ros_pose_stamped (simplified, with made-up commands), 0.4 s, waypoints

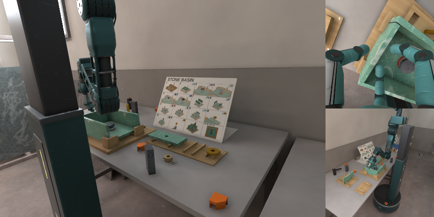R 158 339 146, 22 2 -98, 11 -99 0, 46, tips 0 -31 152, 27 16 152, -27 16 153. Base. Camera -255 -656 383, 65 71 -26, 72 -69 -7
pose: {position: {x: 0.1578, y: 0.3385, z: 0.1456}, orientation: {x: -0.993, y: -0.053, z: -0.109, w: 0.007}}
gripper: {position: 0.0461}
thumb: {thumb_x: 0.0000, thumb_y: -0.0310, thumb_z: 0.1525}
index: {index_x: 0.0273, index_y: 0.0158, index_z: 0.1522}
middle: {middle_x: -0.0273, middle_y: 0.0158, middle_z: 0.1526}
base: {forward: 0.0000, left: 0.0000, turn_left: 0.000}

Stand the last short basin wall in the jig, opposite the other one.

pose: {position: {x: 0.2461, y: 0.4752, z: 0.1500}, orientation: {x: -0.975, y: -0.209, z: -0.049, w: 0.056}}
gripper: {position: 0.0463}
index: {index_x: 0.0276, index_y: 0.0158, index_z: 0.1522}
middle: {middle_x: -0.0276, middle_y: 0.0158, middle_z: 0.1525}
base: {forward: 0.0001, left: 0.0000, turn_left: 0.000}
